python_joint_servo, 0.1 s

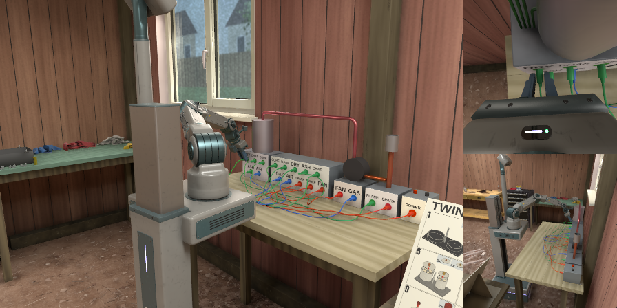R joints -64 72 -59 64 46 42 23, 695 390 112, 51 -6 -86, -11 -99 0, 18. Torso joints 569. Base. Camera -763 -892 522, 71 67 -19, 68 -73 -2
arm.servo_j([-1.111, 1.261, -1.022, 1.123, 0.810, 0.736, 0.403])
arm.gripper.move(0.018)
torso.move(0.569)
base.move(0.000, 0.000, 0.000)

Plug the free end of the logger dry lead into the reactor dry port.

arm.servo_j([-1.112, 1.262, -1.022, 1.123, 0.809, 0.743, 0.409])
arm.gripper.move(0.027)
base.move(0.000, 0.000, 0.001)
